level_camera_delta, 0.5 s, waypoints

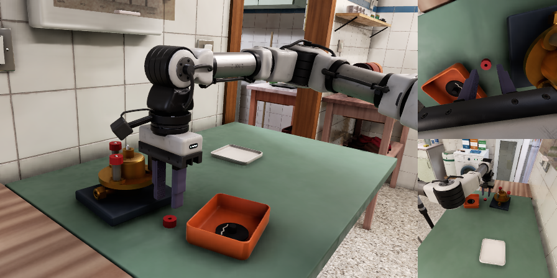R -57 266 526, 0 100 -1, -75 1 67, 36. Base. Camera 1183, 2 29 96, 100 -5 0

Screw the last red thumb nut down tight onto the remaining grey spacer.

R504515499500487500500 B500500500
